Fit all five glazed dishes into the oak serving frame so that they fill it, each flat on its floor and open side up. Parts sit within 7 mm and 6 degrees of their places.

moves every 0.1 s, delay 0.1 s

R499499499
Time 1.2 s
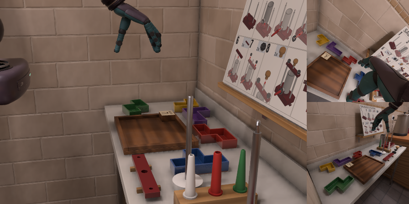C516 R489526507500600500598500518096t515488623i521606624m504606625r487607622l472604602e394422480

hold
Ri501500500r500489501l500498501
Ri502500500m501500500r500458494l502476507
Rm502500500r502436467l506446496
Rm502500500r503447447l507438468
Ri501500500r502475452l504460454
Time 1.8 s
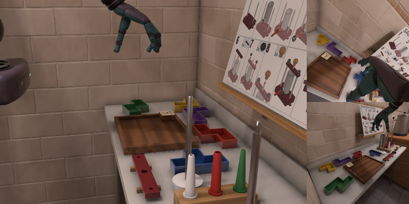C516 R489526507500600500598500518096t515488623i523606624m506606625r489544593l477552599e394422480

hold
Rl501500485
Rr500500498l501500497
Rl501500498 B503497500
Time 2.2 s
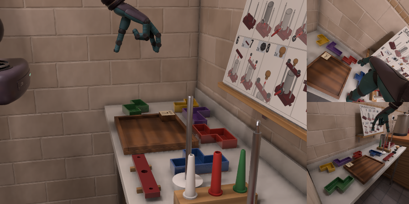C516 R489526507500600500598500518096t515488623i524605624m506606625r490540567l478539563e394422480

B511488500
Rl500500498 B521476500
Rl500500498 B530466500
B536460500
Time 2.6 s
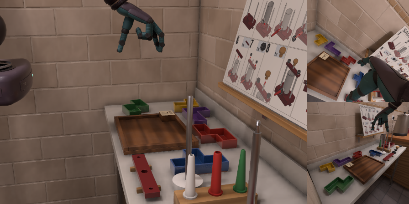C516 R495526502500600500598500518096t515488623i524605624m506606625r490540567l479539561e403422472

B538457500
B537459500
B532464500
B525472500
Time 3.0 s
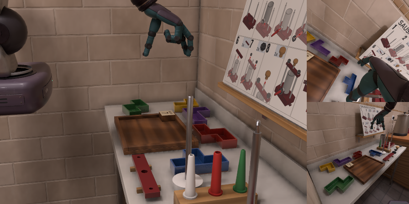C516 R516526486500600500598500518096t515488623i524605624m506606625r490540567l478539560e422422458

R497499501 B515483500
hold
hold
hold
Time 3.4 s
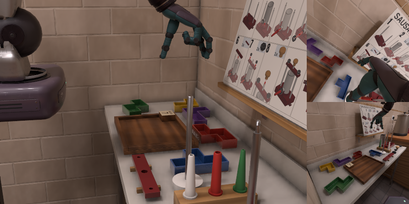C516 R522526481500600500598500518096t515488623i524605624m506606625r490540567l478539560e426422454

hold
hold
hold
hold
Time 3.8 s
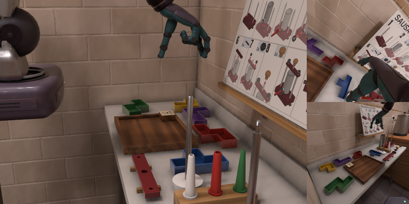C516 R522526482500600500598500518096t515488623i524605624m506606625r490540567l478539560e426422455

hold
R499500499
R499503499e500504500
R499508499e500509500
R499515499e500516500
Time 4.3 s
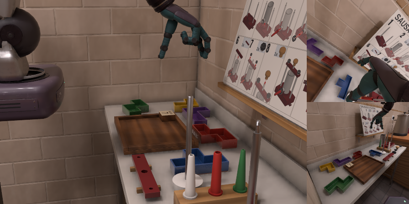C516 R522528482500600500598500518096t515488623i524605624m506606625r490540567l478539560e426423455

R499521499e500521500
R499526499e502525500
R499531499e504526501
R500530499e504526501
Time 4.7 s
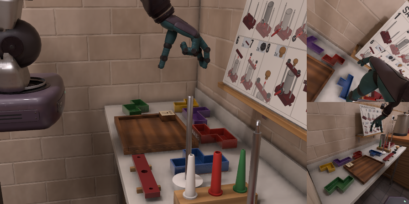C516 R522536482500600500598500518096t515488623i524605624m506606625r490540567l478539560e427431455

R500528499e502526501
R500525499e500526500
R499525499e500526500
R499524499e499526500
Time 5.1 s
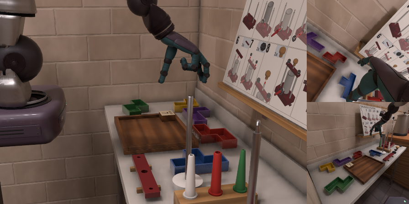C516 R522546482500600500598500518096t515488623i524605624m506606625r490540567l478539560e428440455

R499525499e499526500
R499526499e500526500
R499525499e500526500
R499526499e500526500
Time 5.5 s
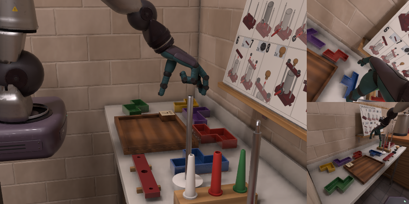C516 R522555482500600500598500518096t515488623i524605624m506606625r490540567l478539560e428449455

R499525499e500526500
R499524499e499526500
R499525499e500526500
R500525500e500526500
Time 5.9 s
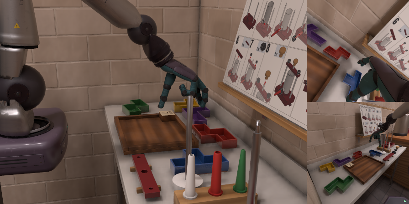C516 R522564482500600500598500519096t515488623i524605624m506606625r490540567l478539560e427458455

R500525499e500526500
R500525499e500526500
R499525499e500526500
R499525499e499526500
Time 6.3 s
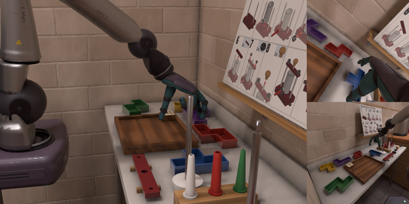C516 R522573482500600500598500519096t515488623i524605624m506606625r490540567l478539560e428467455

R499522499e497526499
R499516499e495523499
R499509499e496515499
R499504500
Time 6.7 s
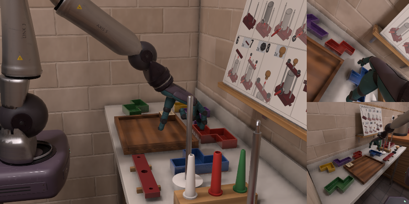C516 R522579482500600500598500518096t515488623i524605624m506606625r490540567l478539560e426475455

hold
hold
hold
R500501512500495500500t500511501i500485501m500488500
R502502527500490500500
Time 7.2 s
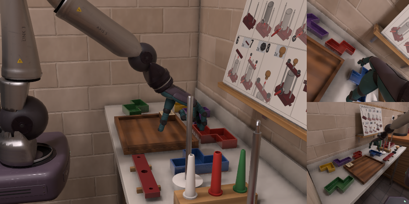C516 R522579482500600500598500519096t515488623i524605624m506606625r490540567l478539560e427475455

R503503547500483500500t500513501i500487500m500488500
R504504561500479500500t500512500i500490500m500488500
R504505572500475500500t500513500i500488500m500488500
R505505578500473500500t500512500i500488500m500488500
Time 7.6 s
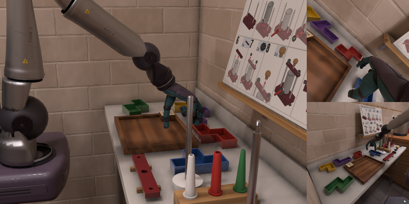C516 R523580498500600499593501538069t515504624i524587625m506589625r490540567l478539560e435476457

R505505580501472500500t500511500i500489500m500488500
R505505581501471501500t500511500i500488500m500488500
R504505581501471501500t500510500i500488500m500488500
R505504581501471500500t500509500i500489500m500488500
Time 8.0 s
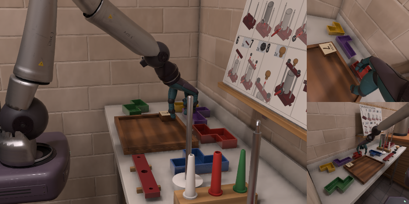C516 R525582526499600499575502566040t515518624i524571626m506574625r490540567l478539560e451481462

R505504580501471500500t500510500i500494500m500493500
R505504580501472500500t500509500i500496500m500494500
R504504580500472500500t500503499i500497499m500497499r500500499
R505505580500472500500t501511497i499493498m500492498r500500498l501500498
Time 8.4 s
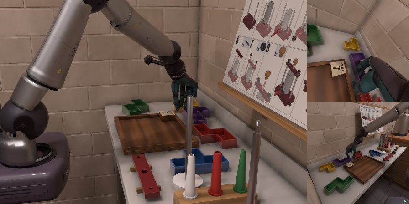C516 R527584558499600498544502590019t515529624i524562625m506564625r490540566l478539560e469492471

R505505580501471500500t500502499i500498499m500498499r500500499l501500499
R505506579501472500500t501509498i499496499m500496499r500501498l501500498
R505507574501474500500t499497502i501504501m500503501r500500501l500500501
R504509566500476499500t500501500i500501500m500499500r500501500l500501500
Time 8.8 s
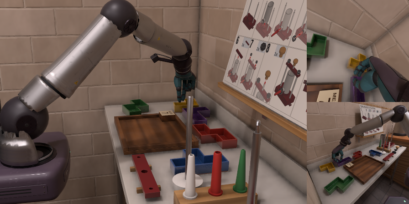C516 R528586583499600498516503599009t516535623i523558624m506560624r490540565l479539559e483511487

R503510547501482499500t499495502i501504501m500503501r500500501l500500501
R501509528501489499500r500500501
R500505512501495500500
Rt500499500
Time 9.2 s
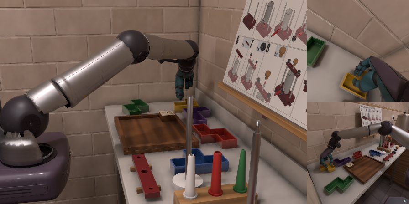C516 R529590599500600497495503600016t515531624i524562625m506562625r490540566l479539559e485527499

hold
hold
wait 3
R499498498
R499497497
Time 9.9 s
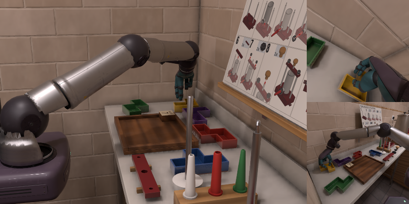C516 R529590599500600498494502600016t515531624i524562625m506563625r490540566l479539560e485527500

hold
R499498498
hold
hold
R499505500
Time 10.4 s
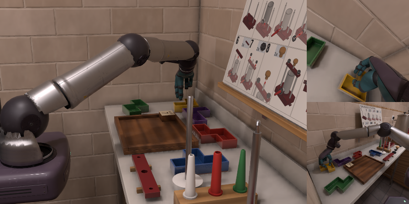C516 R529590599500600498494502600016t515531624i524562625m506563625r490540566l479539560e485527499

R499511500
R499517500500499499500
R499519500
R499516499
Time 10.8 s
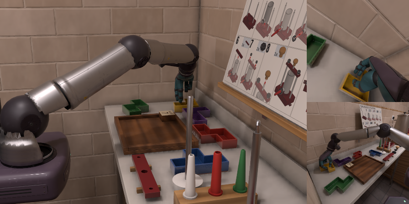C516 R529595599501600498494502600016t515531624i524562625m506563625r490540566l479539560e486529500

R499512499
hold
R499502499
hold
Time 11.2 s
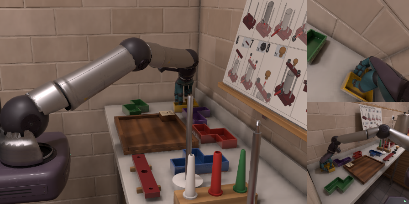C516 R529598600501600498494502600016t515531624i524562625m506563625r490540566l479539560e487530500

hold
Rt500505500i500496500m500496500
hold
Rt500505500i500495500m500495500
Rt500505500i500495500m500495500
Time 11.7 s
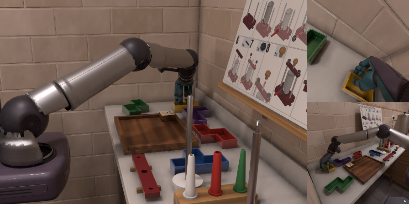C516 R529598600501600498494502600007t515536624i524558625m506558625r490540566l479539560e487530500

Rt500504500i500495500m500495500
Rt500504500i500495500m500495500
Rt500499500i500495500m500495500
Rt501507498i499497499m500497499
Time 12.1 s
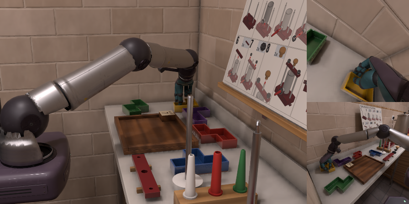C516 R529598600501600498494502600002t515537625i525553626m506554626r490540566l479539560e487530500

Rt502520492i497492496m500493495r500500497l500500498
R499500498t504532484i496488493m499488492l501500497
Rt504533483i496486493m499486492r500500497
Ri497484493m498486492r500500497l501501497
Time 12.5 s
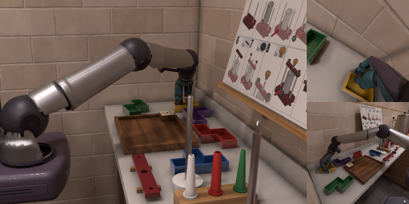C516 R529599599501600498494502600000t515541624i523554625m506554625r490540563l479539557e487530500

Rm499485492r500500497
Rl500500498
Ri493486493r500500497l500500498
hold
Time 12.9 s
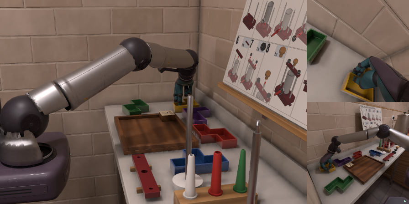C516 R529598599501600498494502600000t516540624i524553625m509554625r490540560l479540554e487530500

Rm496485491r500497502l500501498
hold
hold
Rr500497503
